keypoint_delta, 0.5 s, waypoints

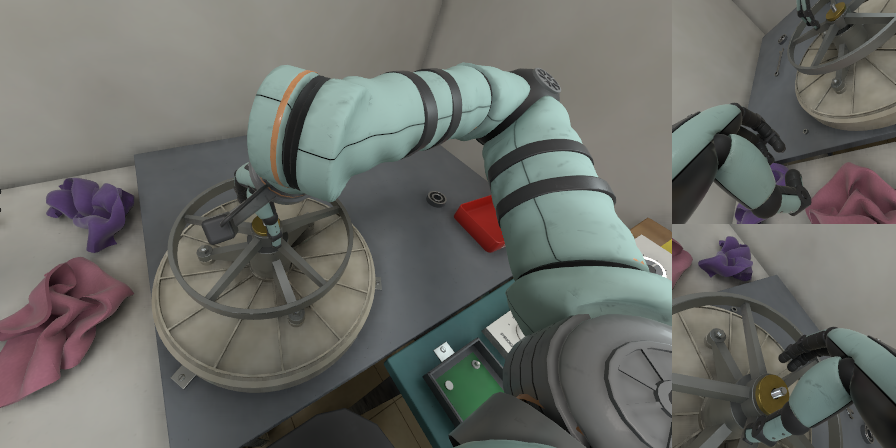R -71 274 235, 0 100 1, -58 0 81, 67, tips 13 0 105, 20 79 105, 5 79 105. L -349 242 161, 0 100 0, -51 0 -86, 13, tips 15 -21 90, 15 -57 92, 6 -36 62. Base. Head -30 38. Camera 434, 8 75 65, 99 -11 0

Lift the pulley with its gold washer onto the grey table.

R500519500496499507504499494t500503500i500495500m500495500 L500500500502500504498500496t500500500i500499500m500500500 B500500500 E499500
